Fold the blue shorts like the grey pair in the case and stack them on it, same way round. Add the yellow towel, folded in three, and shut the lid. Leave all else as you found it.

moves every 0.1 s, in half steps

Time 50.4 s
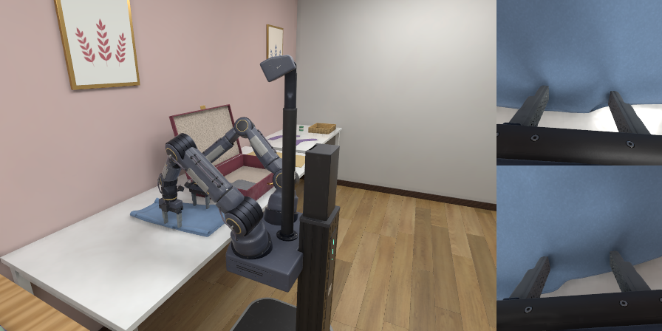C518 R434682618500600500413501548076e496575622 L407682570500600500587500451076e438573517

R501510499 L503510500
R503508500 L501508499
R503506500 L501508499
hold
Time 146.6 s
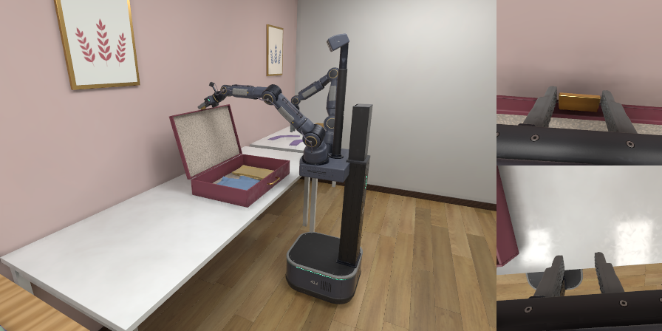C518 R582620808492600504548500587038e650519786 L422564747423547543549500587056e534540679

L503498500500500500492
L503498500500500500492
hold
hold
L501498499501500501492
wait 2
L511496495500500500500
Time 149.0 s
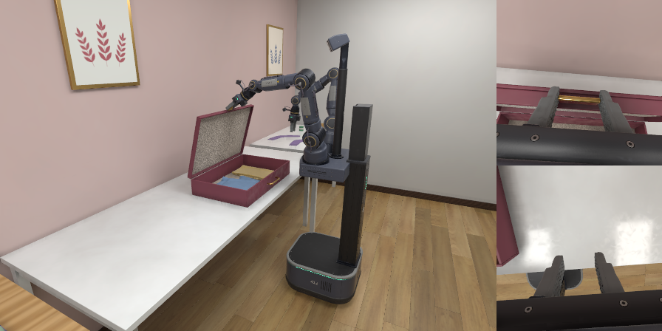C518 R582619808493600504548500587038e650519786 L471564720429558539548500588050e574519649

L570526460493500490500
L564528463495500489500
L560528464493500490500
L557530467494500491500
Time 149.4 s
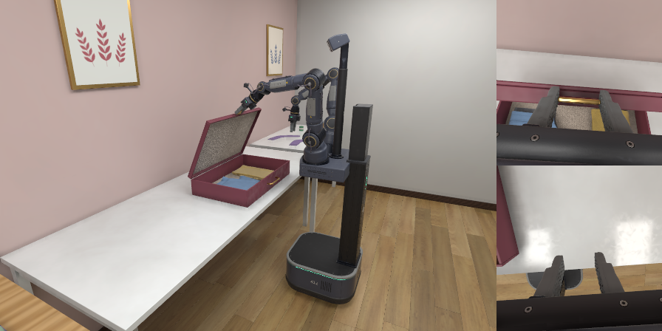C518 R582619808493600504548500587038e650519786 L484569714433564538549500587050e585519642

L551530470494500491500
L544526474494500491500
L536522479496500493500
L526516486497500494500
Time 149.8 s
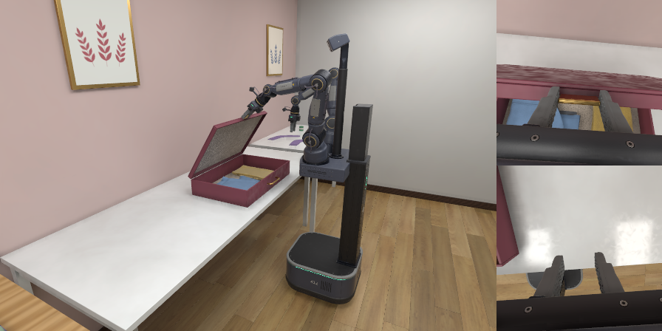C518 R582620808493600504548500587038e650519786 L495576707436568536549500587050e592521638

L516508490
L509504494499500496500
hold
hold
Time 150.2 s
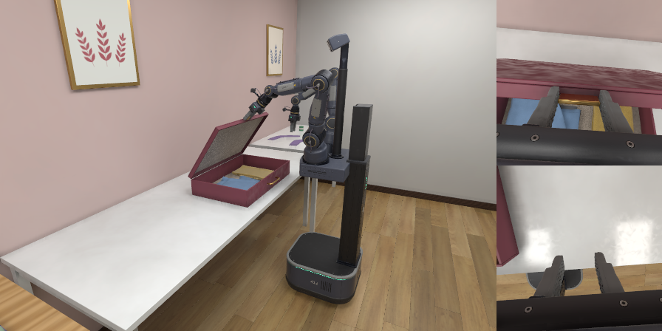C518 R582619808492600504548500587038e650519786 L497577706437570535549500587050e593521638

L509504494499500499500
L517512489497500497500
L529520483497500494500
L534526481494500491500
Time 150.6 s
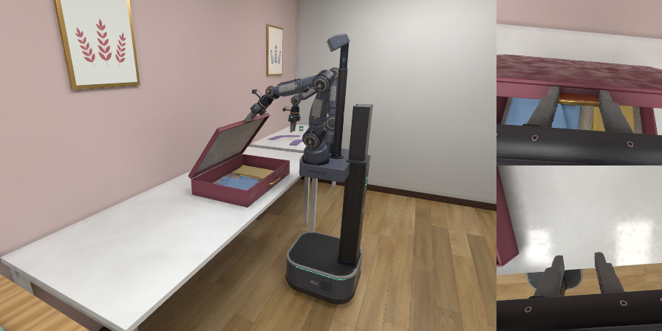C518 R582620808492600504548500587038e650519786 L500580705439571534549500587050e595521636

L539534477493500490500
L544540474495500489500
L548546472493500487500
L548550472493500487500
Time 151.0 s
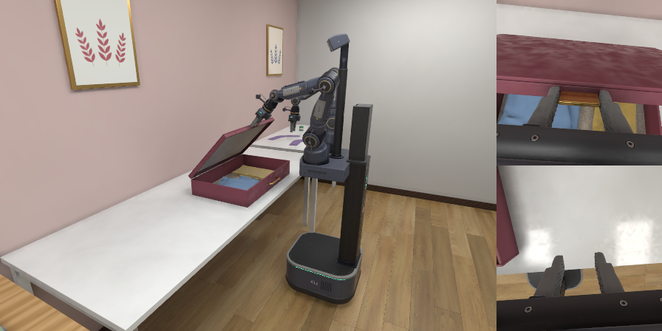C518 R582619808492600504548500587038e650519786 L508588700444577531549500587050e600523634

L546552472493500487500
L544556474492500486500
L543558475492500486500
L539558477493500487500
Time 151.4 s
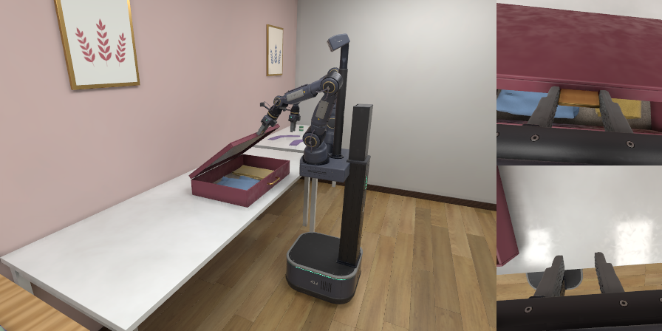C518 R582619808492600504548500587038e650519786 L518600694451583527549500587050e604524633

L537560478493500487500
L536562479493500487500
L534562481493500487500
L530562482495500489500
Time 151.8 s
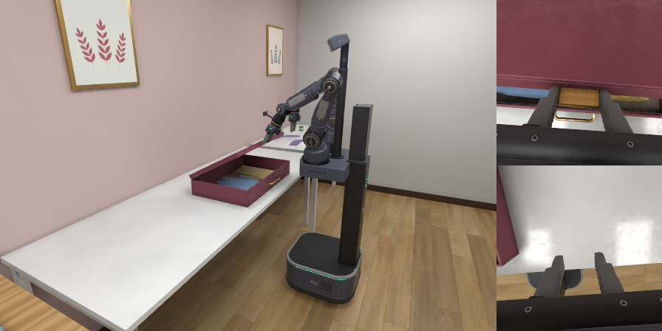C518 R582619808492600504548500587038e650519786 L526613690458588523549500587050e603523634

L529566483495500489500
L526566483492500489500
L523564486492500489500
L520562489495500489500
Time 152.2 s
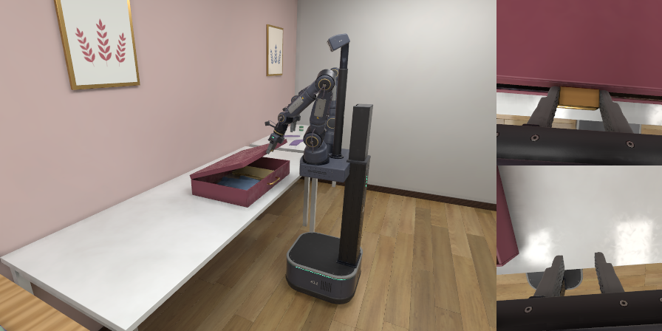C518 R582619808492600504548500587038e650519786 L531628687464591520549500587050e596520639

L517558489493500490500
L513554490493500490500
L511550492494500491500
L510550493496500493500
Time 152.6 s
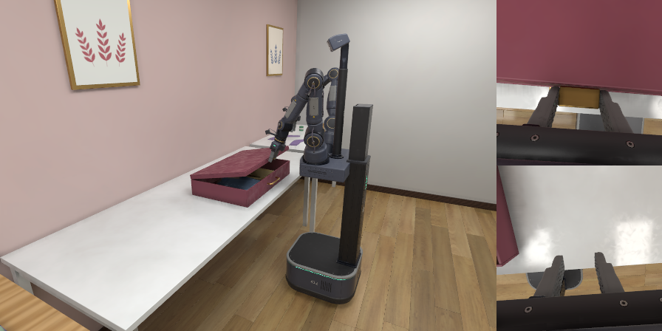C518 R582619808492600504548500587038e650519786 L534639685469594517549500587050e582519645

L509546494496500493500
L506542494494500491500
L506540494496500493500
L504538496497500494500
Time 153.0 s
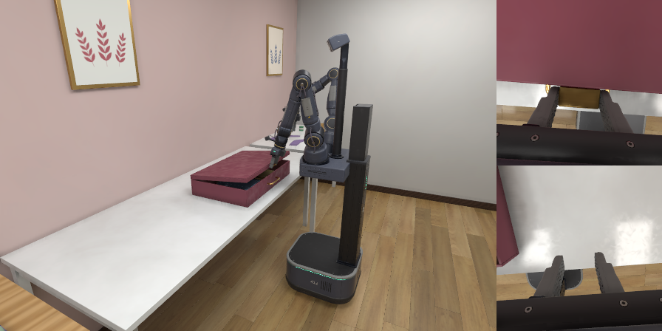C518 R582619808492600504548500587038e650519786 L536648685474595514549500587050e568521650

L504534496497500494500
L504532496497500494500
L503528497496500496500
L503522497
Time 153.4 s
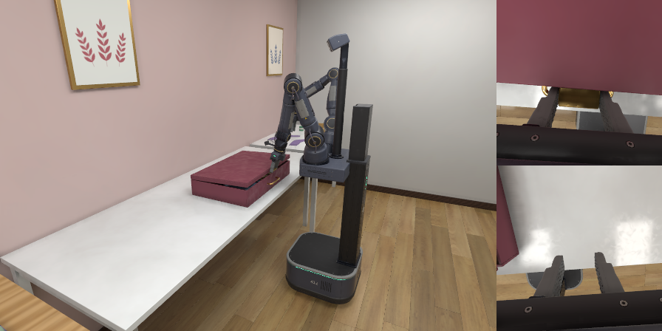C518 R582619808492600504548500588038e650519786 L536655684477596513549500587050e557525651

L501518499497500497500
L501516499
L501512499
L501508499499500499500
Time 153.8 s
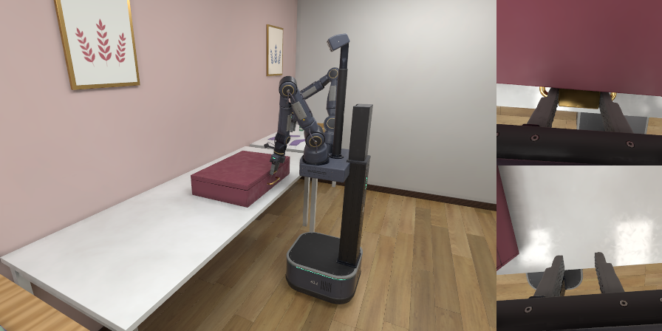C518 R582619808492600504548500588038e650519786 L536659684478597512549500587050e552528650

hold
hold
hold
R501498499500500500540 L501502499499500499540
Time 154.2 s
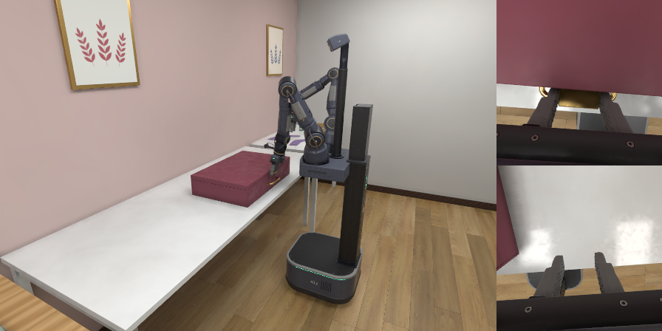C518 R582620808492600504548500587038e650519786 L536659684478597512549500587050e551528651

R501498499500500500540 L501502499499500499540
R501498499501500501540 L501502499500500500540
R501498499501500501540 L501502499500500500540
R501498499500500500540 L503502500500500500540
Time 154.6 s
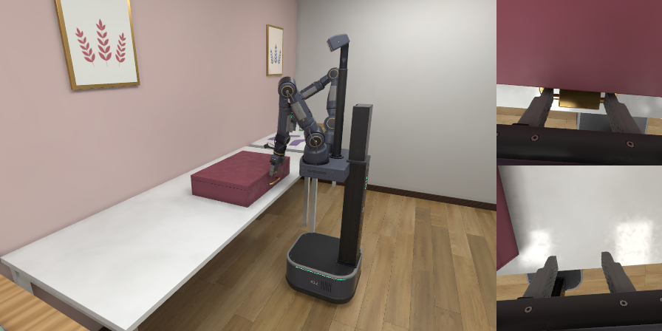C518 R582619808492600504549500587062e650519786 L536659684478597512548500587071e551529650

R501500499500500500540 L503498500500500500539
R503500500500500500533
hold
L501500499
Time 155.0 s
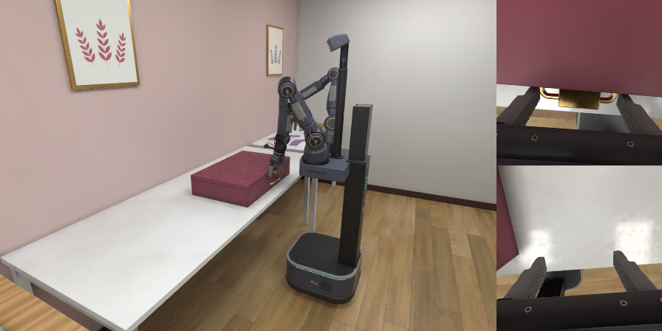C518 R582619808492600504548500587092e650519786 L536659684478597512548500588105e551529651

hold
hold
hold
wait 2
L501496499
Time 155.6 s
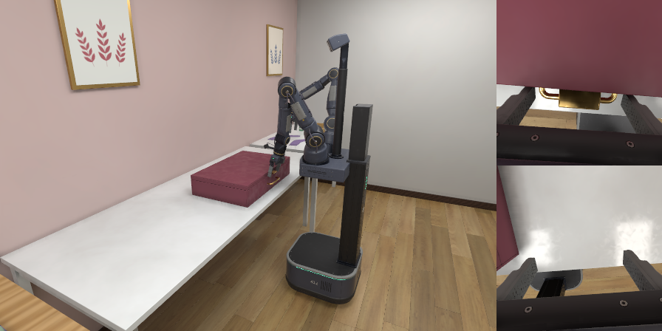C518 R582619808492600504548500587110e650519786 L536659684479597512548500587110e551529650

hold
L504492499499500499500
L506484497
L506474494497500497500
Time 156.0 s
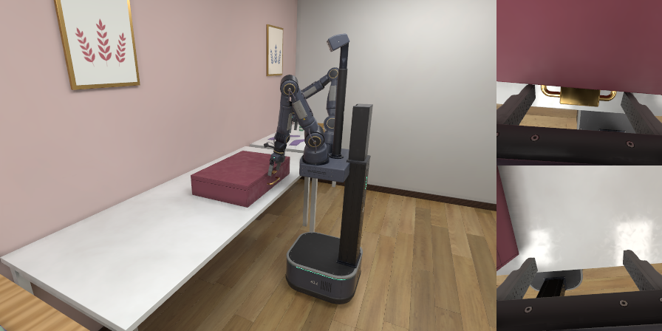C518 R582619808492600504548500587110e650519786 L537657684479597511548500587110e554526652

L507470496
L503468500
L503466497499500499500
L503458497499500496500
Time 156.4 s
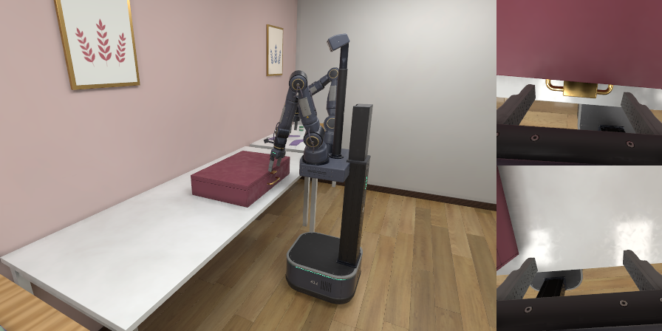C518 R582619808492600504548500587110e650519786 L537651683480598510548501588110e565521652

L506450497497500494500
L503446497497500494500
L496442496496500493500
L487434496496500490500
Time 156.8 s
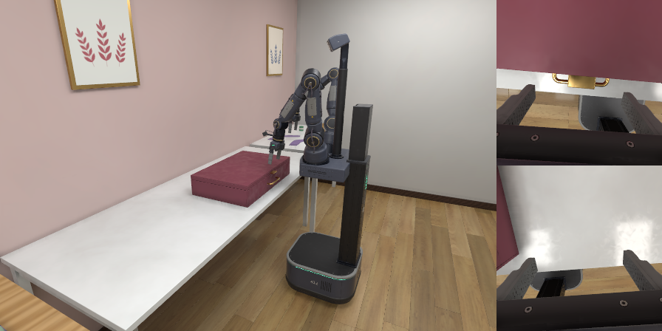C518 R582619808492600504548500587110e650519786 L537637682485599507548501588110e581519646

L482428493496502490500
L477428491496502490500
L472424488494500491500
L470424487494500491500
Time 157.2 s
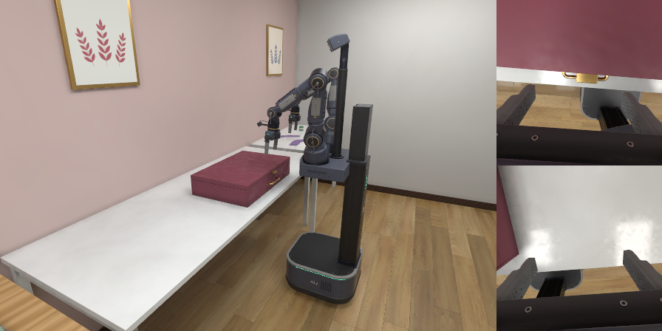C518 R582619808492600504548500587110e650519786 L531621681492600504549500587110e590519642

L472430485494500491500
L473434487494500491500
L475444488496498493500
L479454490496498493500
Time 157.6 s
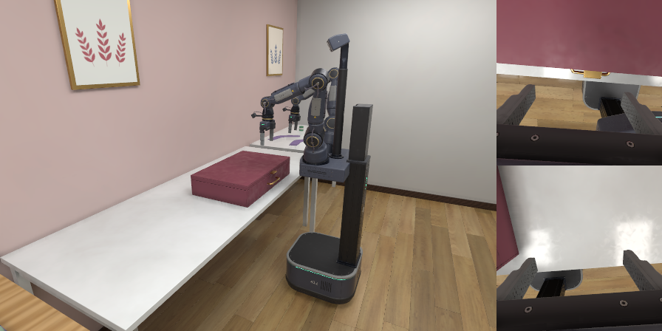C518 R582619808492600504548500587110e650519786 L525608678498600501548500587110e590519642

L485466493
L493480496499500499500
hold
hold
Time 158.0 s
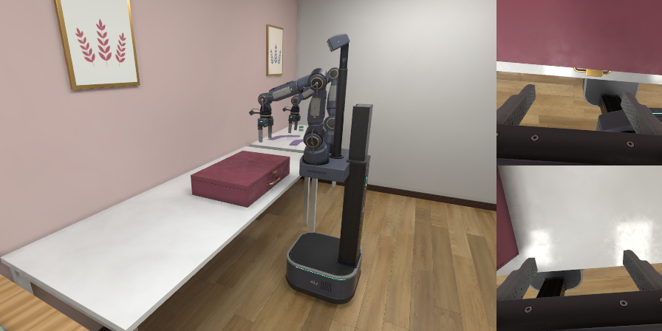C518 R582619808492600504548500587110e650519786 L524604677500600500548500587110e589519642

hold
hold
hold
hold
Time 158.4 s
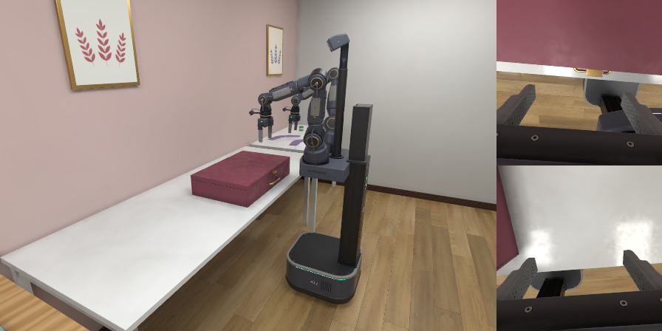C518 R582619808492600504548500587110e650519786 L524604677500600500548500587110e589519642

hold
hold
hold
hold
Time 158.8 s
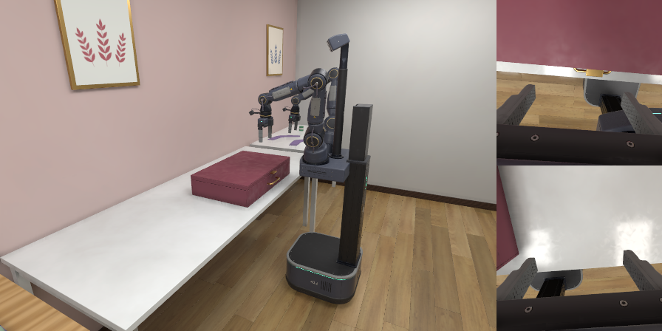C518 R582619808492600504548500587110e650519786 L524604677500600500548500587110e589519642

done
